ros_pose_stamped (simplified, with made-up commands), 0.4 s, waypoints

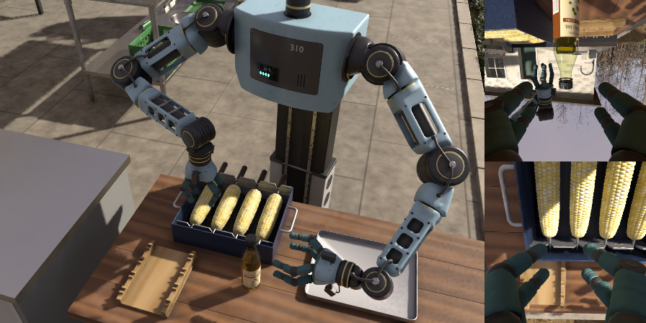R 326 -128 167, 0 0 -100, -23 97 0, 43, tips 19 -30 131, 19 30 131, -19 30 131, -19 -30 131. L 415 172 181, 1 -99 -12, 100 1 1, 80, tips 19 48 131, 19 -48 131, -19 -48 131, -19 48 131. Base. Camera 1092 430 1068, -67 -38 -64, -48 87 -1
right_pose: {position: {x: 0.3265, y: -0.1278, z: 0.1666}, orientation: {x: -0.117, y: 0.993, z: -0.001, w: 0.001}}
right_gripper: {position: 0.0434}
right_thumb: {thumb_x: 0.0187, thumb_y: -0.0297, thumb_z: 0.1313}
right_index: {index_x: 0.0186, index_y: 0.0299, index_z: 0.1310}
right_middle: {middle_x: -0.0186, middle_y: 0.0295, middle_z: 0.1309}
right_ring: {ring_x: -0.0186, ring_y: -0.0297, ring_z: 0.1314}
left_pose: {position: {x: 0.4148, y: 0.1717, z: 0.1806}, orientation: {x: 0.527, y: 0.531, z: -0.465, w: 0.473}}
left_gripper: {position: 0.0801}
left_thumb: {thumb_x: 0.0186, thumb_y: 0.0484, thumb_z: 0.1306}
left_index: {index_x: 0.0186, index_y: -0.0479, index_z: 0.1312}
left_middle: {middle_x: -0.0186, middle_y: -0.0479, middle_z: 0.1309}
left_ring: {ring_x: -0.0186, ring_y: 0.0479, ring_z: 0.1311}
base: {forward: 0.0000, left: 0.0000, turn_left: 0.000}

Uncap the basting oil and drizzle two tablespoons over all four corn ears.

right_pose: {position: {x: 0.3266, y: -0.1330, z: 0.1658}, orientation: {x: -0.117, y: 0.993, z: 0.002, w: 0.001}}
right_gripper: {position: 0.0437}
right_thumb: {thumb_x: 0.0187, thumb_y: -0.0294, thumb_z: 0.1312}
right_index: {index_x: 0.0186, index_y: 0.0292, index_z: 0.1312}
right_middle: {middle_x: -0.0186, middle_y: 0.0291, middle_z: 0.1308}
right_ring: {ring_x: -0.0186, ring_y: -0.0296, ring_z: 0.1316}
left_pose: {position: {x: 0.4147, y: 0.1667, z: 0.1816}, orientation: {x: 0.528, y: 0.531, z: -0.464, w: 0.473}}
left_gripper: {position: 0.0804}
left_thumb: {thumb_x: 0.0186, thumb_y: 0.0486, thumb_z: 0.1306}
left_index: {index_x: 0.0186, index_y: -0.0483, index_z: 0.1311}
left_middle: {middle_x: -0.0186, middle_y: -0.0476, middle_z: 0.1308}
left_ring: {ring_x: -0.0186, ring_y: 0.0483, ring_z: 0.1311}
base: {forward: 0.0000, left: -0.0011, turn_left: -0.001}
